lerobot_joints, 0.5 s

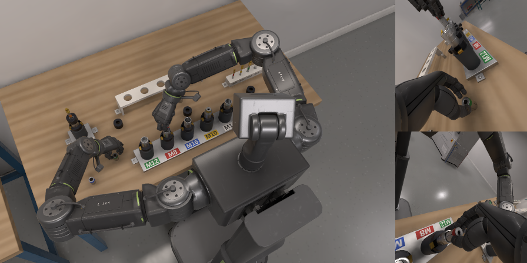R joints 98 16 -104 101 123 -48 -51, 382 93 180, 2 3 -100, -50 87 1, 13, tips 13 23 104, 20 48 105, 5 49 105, -9 36 47, -18 35 43. L joints 77 75 -105 103 118 -42 -68, 427 295 43, 0 0 -100, -26 97 0, 21, tips 13 -21 105, 20 -55 105, 6 -55 105, -9 -34 56, -18 -33 50. Torso joints 774. Base. Camera -158 322 1284, 38 -26 -89, -48 -88 5
{"right_j1.pos": 97.9, "right_j2.pos": 16.3, "right_j3.pos": -103.9, "right_j4.pos": 100.6, "right_j5.pos": 123.4, "right_j6.pos": -48.3, "right_j7.pos": -51.4, "right_grip.pos": 16, "right_thumb_x.pos": 12.9, "right_thumb_y.pos": 22.7, "right_thumb_z.pos": 104.2, "right_index_x.pos": 20.2, "right_index_y.pos": 48.1, "right_index_z.pos": 105.5, "right_middle_x.pos": 5.1, "right_middle_y.pos": 48.7, "right_middle_z.pos": 105.4, "right_ring_x.pos": -8.5, "right_ring_y.pos": 35.8, "right_ring_z.pos": 46.9, "right_little_x.pos": -18.3, "right_little_y.pos": 34.8, "right_little_z.pos": 42.7, "left_j1.pos": 77.0, "left_j2.pos": 74.7, "left_j3.pos": -105.0, "left_j4.pos": 102.7, "left_j5.pos": 118.3, "left_j6.pos": -42.4, "left_j7.pos": -68.2, "left_grip.pos": 26, "left_thumb_x.pos": 12.7, "left_thumb_y.pos": -21.4, "left_thumb_z.pos": 104.5, "left_index_x.pos": 19.8, "left_index_y.pos": -55.3, "left_index_z.pos": 105.4, "left_middle_x.pos": 5.5, "left_middle_y.pos": -54.9, "left_middle_z.pos": 105.4, "left_ring_x.pos": -8.5, "left_ring_y.pos": -33.8, "left_ring_z.pos": 55.6, "left_little_x.pos": -18.3, "left_little_y.pos": -32.9, "left_little_z.pos": 50.0, "t1.pos": 774.2, "forward.pos": 0.0, "left.pos": 0.0, "turn_left.pos": 0.0}

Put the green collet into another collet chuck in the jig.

{"right_j1.pos": 97.4, "right_j2.pos": 16.2, "right_j3.pos": -104.2, "right_j4.pos": 100.7, "right_j5.pos": 122.8, "right_j6.pos": -47.8, "right_j7.pos": -51.4, "right_grip.pos": 0, "right_thumb_x.pos": 12.8, "right_thumb_y.pos": 34.7, "right_thumb_z.pos": 101.3, "right_index_x.pos": 18.2, "right_index_y.pos": 41.1, "right_index_z.pos": 102.5, "right_middle_x.pos": 5.1, "right_middle_y.pos": 41.7, "right_middle_z.pos": 102.3, "right_ring_x.pos": -9.0, "right_ring_y.pos": 35.2, "right_ring_z.pos": 47.4, "right_little_x.pos": -18.0, "right_little_y.pos": 34.8, "right_little_z.pos": 42.7, "left_j1.pos": 76.1, "left_j2.pos": 74.2, "left_j3.pos": -105.0, "left_j4.pos": 102.1, "left_j5.pos": 118.4, "left_j6.pos": -41.6, "left_j7.pos": -69.0, "left_grip.pos": 20, "left_thumb_x.pos": 12.7, "left_thumb_y.pos": -20.4, "left_thumb_z.pos": 104.5, "left_index_x.pos": 19.9, "left_index_y.pos": -44.9, "left_index_z.pos": 105.5, "left_middle_x.pos": 5.6, "left_middle_y.pos": -51.4, "left_middle_z.pos": 105.5, "left_ring_x.pos": -8.6, "left_ring_y.pos": -33.8, "left_ring_z.pos": 55.1, "left_little_x.pos": -17.9, "left_little_y.pos": -32.9, "left_little_z.pos": 49.4, "t1.pos": 774.2, "forward.pos": -0.2, "left.pos": 0.0, "turn_left.pos": 0.0}
